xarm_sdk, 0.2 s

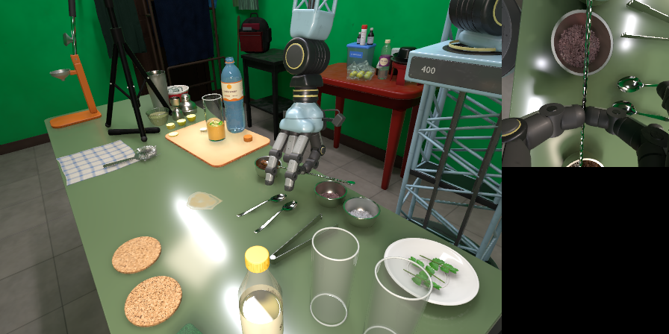R 543 -129 56, 19 20 -96, 97 14 22, 0, tips 0 -12 158, 30 95 176, 0 7 161, -30 95 176. Camera 1013 353 475, -47 -72 -51, -82 57 -7
arm.set_servo_cartesian([543.3, -128.7, 56.0, 167.1, -9.5, 100.6])
arm.set_gripper_position(0)
arm.move_thumb(0.0, -11.9, 158.5)
arm.move_index(30.3, 94.6, 176.3)
arm.move_middle(0.0, 6.9, 160.6)
arm.move_ring(-30.3, 94.8, 175.9)

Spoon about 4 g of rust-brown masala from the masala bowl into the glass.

arm.set_servo_cartesian([543.5, -130.3, 58.8, 167.0, -8.4, 100.6])
arm.move_thumb(0.0, 0.1, 151.4)
arm.move_middle(0.0, -15.0, 143.5)
arm.move_ring(-30.3, 95.5, 175.4)
